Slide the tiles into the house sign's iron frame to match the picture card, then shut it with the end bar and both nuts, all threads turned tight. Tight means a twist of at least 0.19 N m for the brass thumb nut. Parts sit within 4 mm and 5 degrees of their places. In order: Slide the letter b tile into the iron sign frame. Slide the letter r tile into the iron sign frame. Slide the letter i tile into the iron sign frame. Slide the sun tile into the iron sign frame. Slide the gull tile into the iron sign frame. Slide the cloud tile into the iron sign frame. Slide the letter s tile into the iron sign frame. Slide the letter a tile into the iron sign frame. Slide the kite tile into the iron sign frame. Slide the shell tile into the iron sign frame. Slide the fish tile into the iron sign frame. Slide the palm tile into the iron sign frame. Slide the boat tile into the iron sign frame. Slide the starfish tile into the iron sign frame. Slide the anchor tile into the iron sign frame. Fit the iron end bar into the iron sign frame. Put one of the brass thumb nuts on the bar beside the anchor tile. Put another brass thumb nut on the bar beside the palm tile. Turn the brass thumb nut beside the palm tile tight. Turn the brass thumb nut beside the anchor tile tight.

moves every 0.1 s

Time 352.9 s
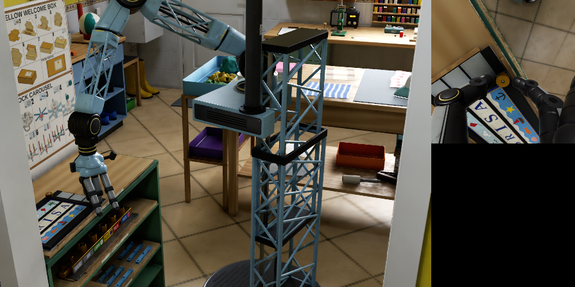C523 R389733666499600500565501424031t500472676i530623659m500526678r470625657e423569724

R500500500500452499500
R500500500500453499500
R501500501500454500500
R501500500500454500500
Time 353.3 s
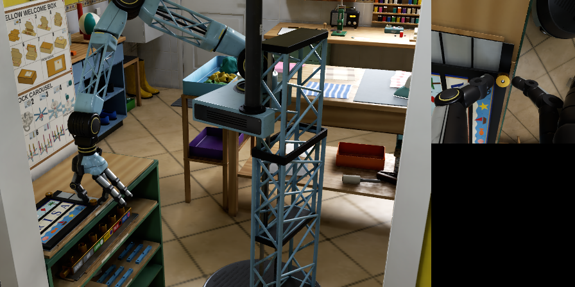C523 R389733667500600500599500485031t500472676i530623659m500526678r470625657e420574734

R501500500500454500500t500503500i500502498m500497500
R500501501500455500500t500505500m500496500
R500500501500456500500m500496500e494515520
R501500500500457500500t500505500m500496500e492525530
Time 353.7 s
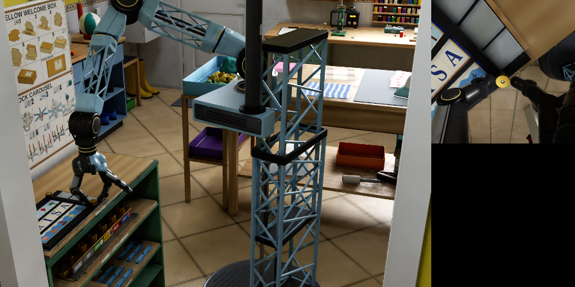C523 R389733667500600501587500550025t500475676i530622659m500523678r470625657e418580742

R500500501500457500500t500501500m500496500
R500501501500465500500m500496500e496516518
R501500499500496500500m500495500
R501500500500527500500t500503499i500502498m500498499r500499501e504485483
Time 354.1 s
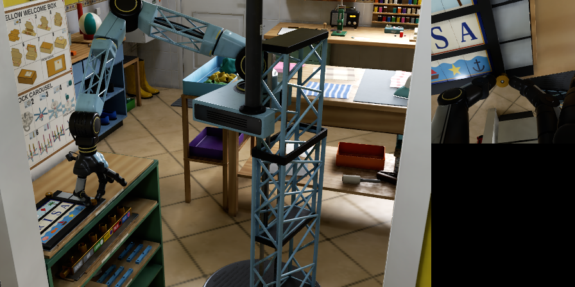C523 R389733667500600501560500580021t500475676i530622659m500520678r470625657e416587749

R500499499500542500500t500506498i500499501m500494498r500495505e507475473
R500499499500545500500i500495504r500493506
R500500500499545500500t500507498i500493505m500493497r500493506
R500499501499545500500i500493505r500492506
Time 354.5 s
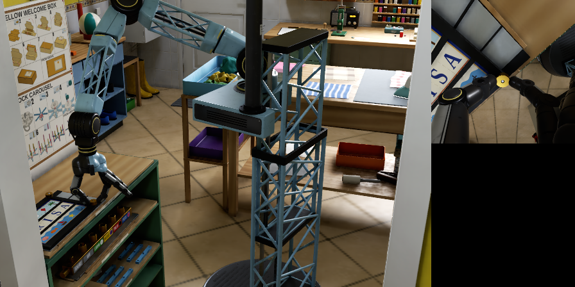C523 R389733666500600500596500529020t500477676i530617663m500520678r470619662e418578739

R500499500500546500500t500505499i500492506r500492506
R500499500501547500500i500492505r500492506
R500499500500546500500i500492505m500493498r500492505
R500499500500546500500i500495503r500494504
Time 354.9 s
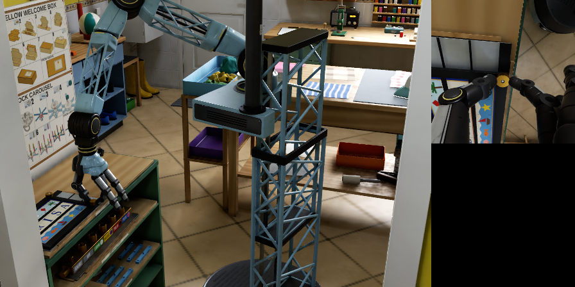C523 R389733666500600500592500462020t500477676i530607670m500520678r470610669e421573731

R500499500500547500500i500495503r500495503
R500500500500548500500i500495503r500495503
R500499500500549500500
R500499500500551500500
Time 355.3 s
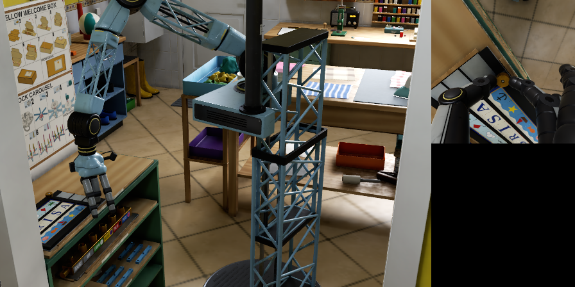C523 R389733666500600500545500411020t500477676i530602673m500520678r470604672e424568721

R500499500500552500500
R500499500500553500500
R500499501500555500500
R500499500500557500500
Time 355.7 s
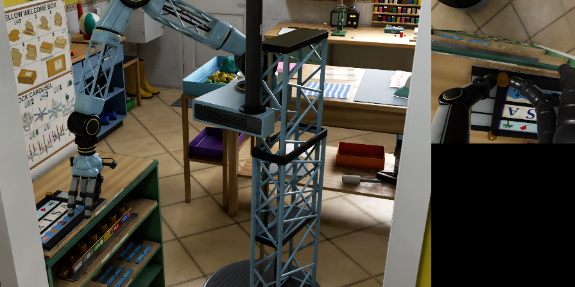C523 R388733666500600500467500405020t500477676i530602673m500520678r470603673e429564710

R500499500500557500500
R500499501500557500500
R500499500500558500500
R500499500501558500500
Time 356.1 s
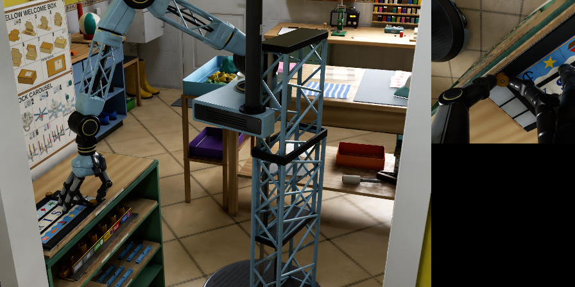C523 R388733667500600500407500463020t500477676i530602673m500520678r470603673e433562699

R501499500501558501500
R501499500500558501500
R501499500500558501500
R500499500500557500500
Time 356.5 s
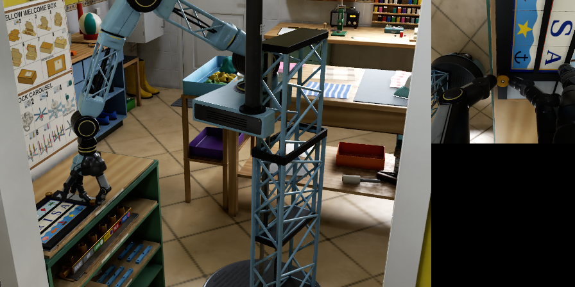C523 R389733667500600500412500547020t500477676i530602673m500520678r470603673e439561687

R500499500500557500500
R500499500500558500500
R501499500500558501500
R501499500500557501500
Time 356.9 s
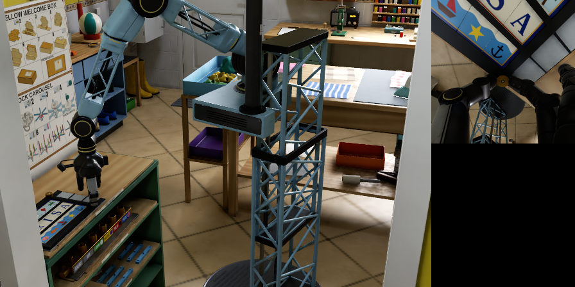C523 R389733667500600500478500598020t500477676i530602673m500520678r470603673e444562676

R501499500500557500500
R500500500500557500500
R500500500500555500500
R501499499500553500500
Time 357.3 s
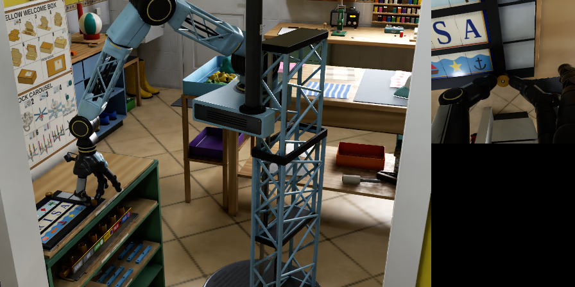C523 R389733667500600500558500582020t500477676i530602673m500520678r470603673e450566665

R500500500500551500500i500499500r500499500
R500500499501550500500t500502499m500497499
R500499499501549500500t500499500i500501500m500501500r500501500
R500499500500540501500i500501500r500501500
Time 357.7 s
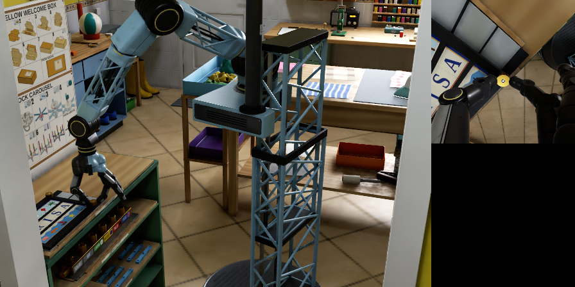C523 R389733666500600500598500520021t500477676i530601673m500521678r470602673e456571654

R500499500500522501500t500499500
Rt500499500m500501500
Rt500497500m500502500
Rt500495500i500504498m500505500r500504498
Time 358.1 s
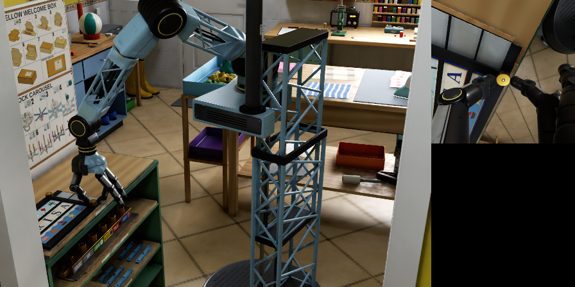C523 R389733666499600500600501500024t500475676i530602673m500523679r470603673e458572652

Ri500513492m500504500r500512492
Ri500517488m500502500r500516489
R501500501500488500500t500499500i500515489r500515489
R501500502500468500500i500509492r500510492
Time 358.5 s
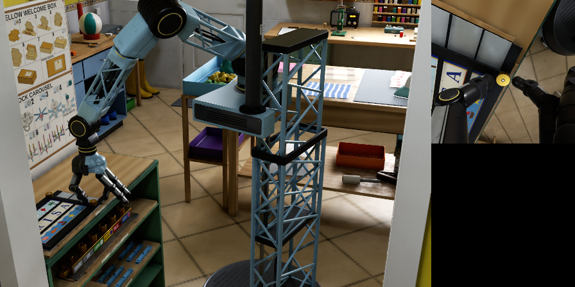C523 R389733666499600500600501507032t500471676i530615665m500526679r470618663e457571653

R500500502500455500500i500509492r500506494
R500499501500451500500i500505496
R500500500500450500500i500506495r500505496
R500499501500448500500r500503497
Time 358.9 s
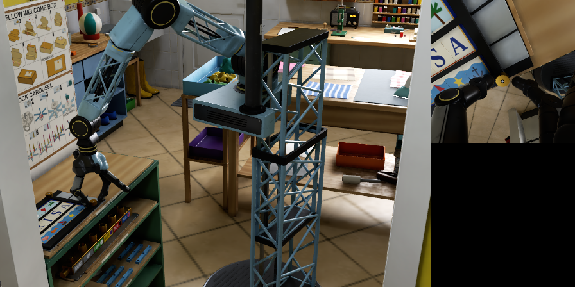C523 R389733667499600500572500570032t500471676i530622660m500526679r470619662e452566662

R500499501500446499500i500503497r500503497
R500500501501444500500r500505496
R500500500500443500500r500503497
R500499500500442500500i500503497r500503497
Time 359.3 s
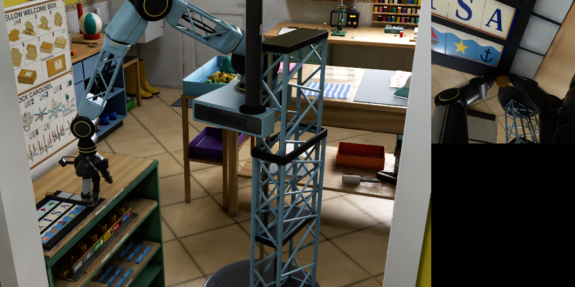C523 R389733667499600501497499600032t500471676i530622660m500526679r470620661e446563673

R500499501500442499500r500505496
R500500501500443499500r500503497
R500500500500443500500r500506494
R500499500500442500500
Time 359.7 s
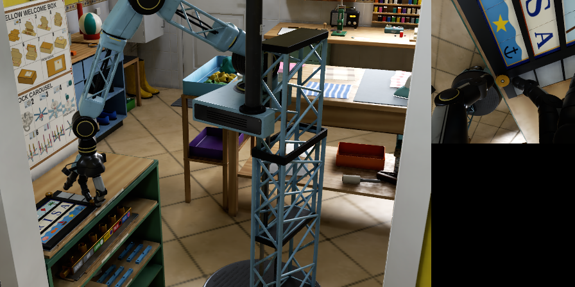C523 R389733667499600501422499563032t500471676i530622659m500526679r470619662e440561684

R500499500500442499500r500503497
R500500500500443499500
R500500501500443500500r500503497
R500500500500443500500r500503497
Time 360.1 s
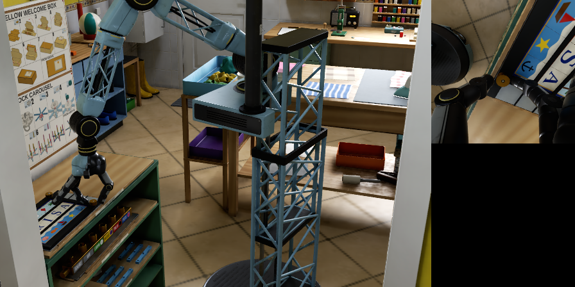C523 R389733667499600501402499481032t500471676i530622659m500526679r470618663e435561695

R500499500500443499500r500503497
R500500500500442499500
R500500501500442499500r500505496
R501500500500444500500r500506495
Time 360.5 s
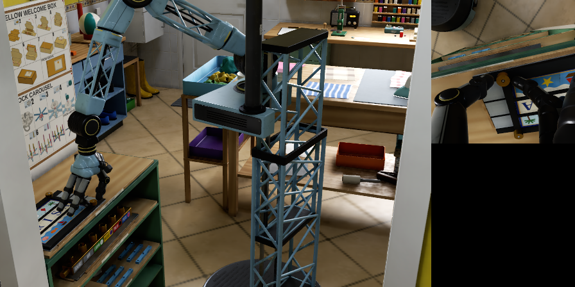C523 R389733667500600501450500413032t500471676i530622659m500526679r470616665e430563706

R501500500500445500500
R501500500500446500500r500505496
R500500501500447499500r500505496
R500500500500448499500r500505496
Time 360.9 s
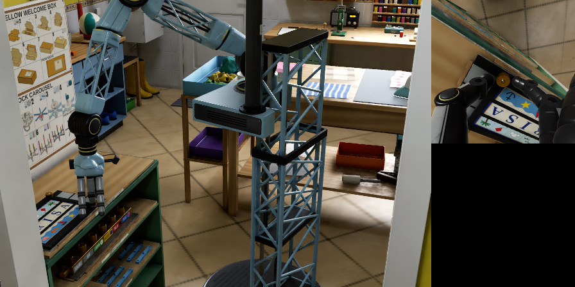C523 R389733667500600500529500404032t500471676i530622659m500526679r470621660e426566718

R500501500500449500500r500503497
R500500500500450500500
R501500501500452500500r500502498
R501500501500454500500
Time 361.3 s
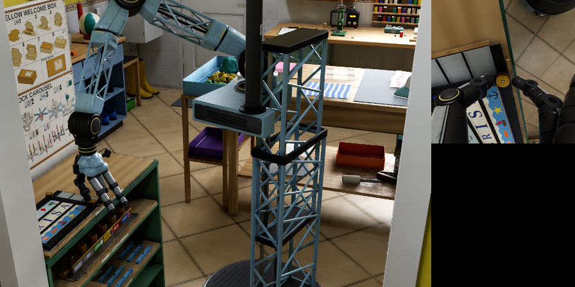C523 R389733667500600500586501449032t500471676i530622659m500526679r470624658e422571728

R501500500500454500500
R501500500500454500500
R500500501500454500500t500503500i500502498m500496500
R500500501500455499500t500506500m500494500e493516522
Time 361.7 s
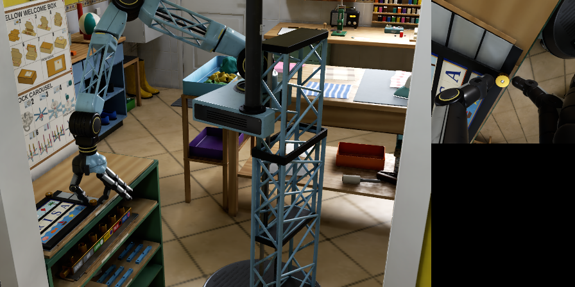C523 R389733667499600500599501516031t500472676i530622659m500526679r470625657e419576737

R500500500500456499500m500494500
R500501501500456500500t500506500i500503497m500494500e493522528
R501500500500456500500t500501500m500494500e493525529
R501500501500461500500t500502499m500497499
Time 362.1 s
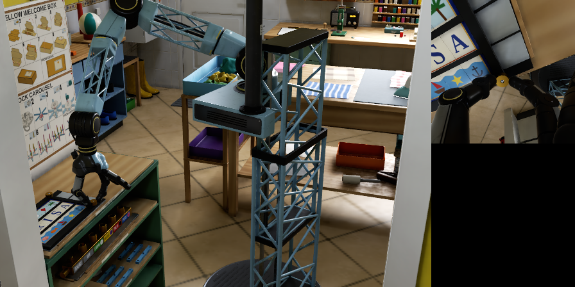C523 R389733667500600501568500573021t500476677i530621660m500520679r470625657e416585748

R501500500500490500500t500506498i500502498m500494497r500497503
R501500499500522500500t500508497i500498502m500493496r500493506
R501500499500540500500i500495504m500493497e506479477
R500500501500545500500i500494505r500492506
